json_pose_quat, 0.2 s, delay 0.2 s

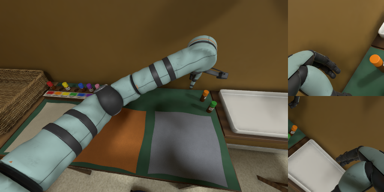R 423 -369 257, 0 0 -100, 100 0 0, 81, tips 13 -10 103, 18 89 104, 3 90 105. L 615 -97 122, 0 1 -100, -98 20 1, 41, tips 13 -12 105, 18 -65 105, 3 -65 105. Base. Head 12 34. Camera 215 16 469, 63 17 -76, 19 -98 -5
{"right": {"position": [0.423, -0.369, 0.257], "rotation": [0.001, -0.707, -0.707, 0.001], "gripper": 0.081, "thumb": [0.013, -0.010, 0.103], "index": [0.018, 0.089, 0.104], "middle": [0.003, 0.090, 0.105]}, "left": {"position": [0.615, -0.097, 0.122], "rotation": [0.000, -0.634, 0.773, 0.004], "gripper": 0.041, "thumb": [0.013, -0.012, 0.105], "index": [0.018, -0.065, 0.105], "middle": [0.003, -0.065, 0.105]}, "base": [0.000, 0.000, 0.000], "head": [0.202, 0.599]}

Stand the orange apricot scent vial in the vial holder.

{"right": {"position": [0.422, -0.369, 0.257], "rotation": [0.001, -0.707, -0.707, 0.000]}, "left": {"position": [0.621, -0.172, 0.099], "rotation": [0.001, -0.630, 0.776, 0.000]}}
